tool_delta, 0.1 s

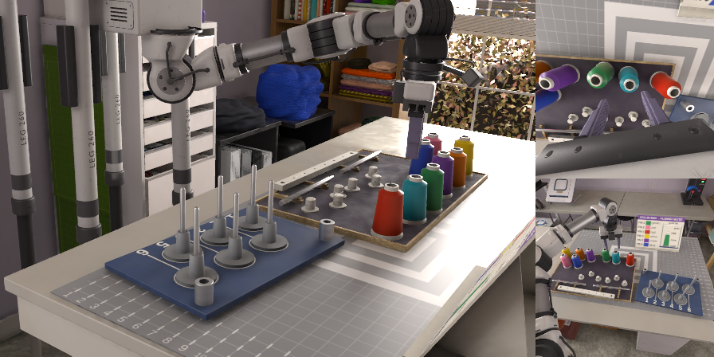R 269 295 1072, 0 100 -1, -28 -1 -96, 57. Base. Camera 436, 1 32 95, 100 -4 0

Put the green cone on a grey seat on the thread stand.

R526463508500500499500 B500500500
